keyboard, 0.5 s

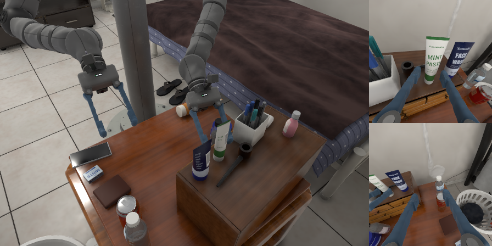R -170 493 476, 41 54 -74, -87 0 -49, 68. L 102 572 492, 29 43 -85, -95 1 -32, 55. Camera 812, 1 71 70, 100 -1 0

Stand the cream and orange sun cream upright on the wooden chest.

L> a17 r24 w81 i3 q5 j9 z3
